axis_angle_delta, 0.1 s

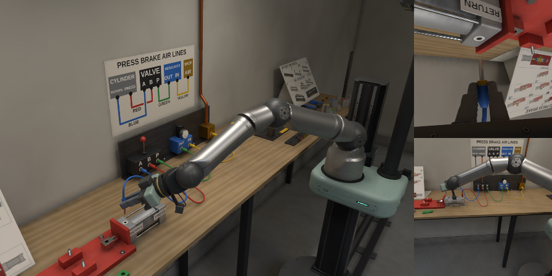R 795 -416 992, 50 -72 -48, 82 57 0, 13. Camera 1304 294 1598, -71 -56 -42, -62 78 2

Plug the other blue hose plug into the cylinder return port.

position: 0.1 0.1 -0.7; rotation: 0.00 0.00 1.00 0.5; gripper: 0.0
